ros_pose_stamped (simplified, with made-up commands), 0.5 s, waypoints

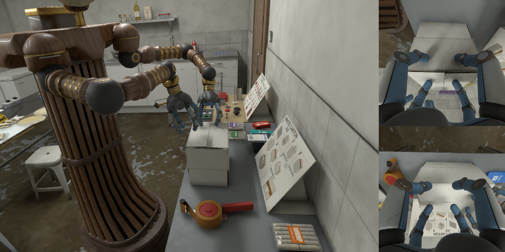R 534 59 1040, 25 9 -96, 40 90 18, 75, tips 0 -47 179, 49 0 179, 0 48 179, -50 0 179. L 567 237 977, 17 -49 -86, 48 80 -36, 90, tips 0 55 179, 55 0 179, -2 -55 178, -56 0 179. Base. Camera 1045 -855 1544, -44 79 -43, 89 45 -7
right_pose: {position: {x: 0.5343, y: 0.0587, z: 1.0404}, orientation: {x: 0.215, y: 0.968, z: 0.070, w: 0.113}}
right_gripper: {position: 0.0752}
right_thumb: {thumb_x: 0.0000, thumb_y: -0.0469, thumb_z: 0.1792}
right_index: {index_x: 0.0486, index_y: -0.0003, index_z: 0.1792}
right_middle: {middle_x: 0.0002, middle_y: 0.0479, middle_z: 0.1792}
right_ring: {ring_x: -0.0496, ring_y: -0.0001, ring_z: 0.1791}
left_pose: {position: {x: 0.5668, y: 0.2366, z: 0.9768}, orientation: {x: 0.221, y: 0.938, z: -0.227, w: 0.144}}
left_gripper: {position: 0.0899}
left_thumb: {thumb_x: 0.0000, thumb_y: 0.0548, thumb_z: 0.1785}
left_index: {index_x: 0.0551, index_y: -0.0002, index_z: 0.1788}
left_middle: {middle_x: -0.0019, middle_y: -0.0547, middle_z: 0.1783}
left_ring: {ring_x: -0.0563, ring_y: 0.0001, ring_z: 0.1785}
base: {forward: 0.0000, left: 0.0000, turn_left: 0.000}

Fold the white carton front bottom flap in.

right_pose: {position: {x: 0.6225, y: -0.0161, z: 1.0417}, orientation: {x: 0.195, y: 0.979, z: 0.031, w: 0.050}}
right_gripper: {position: 0.0482}
right_thumb: {thumb_x: 0.0000, thumb_y: -0.0334, thumb_z: 0.1783}
right_index: {index_x: 0.0341, index_y: -0.0003, index_z: 0.1783}
right_middle: {middle_x: 0.0002, middle_y: 0.0335, middle_z: 0.1783}
right_ring: {ring_x: -0.0355, ring_y: -0.0001, ring_z: 0.1783}
left_pose: {position: {x: 0.5668, y: 0.2360, z: 0.9728}, orientation: {x: 0.221, y: 0.940, z: -0.221, w: 0.138}}
left_gripper: {position: 0.0902}
left_thumb: {thumb_x: 0.0000, thumb_y: 0.0549, thumb_z: 0.1786}
left_index: {index_x: 0.0553, index_y: -0.0003, index_z: 0.1787}
left_middle: {middle_x: 0.0010, middle_y: -0.0546, middle_z: 0.1793}
left_ring: {ring_x: -0.0524, ring_y: 0.0002, ring_z: 0.1796}
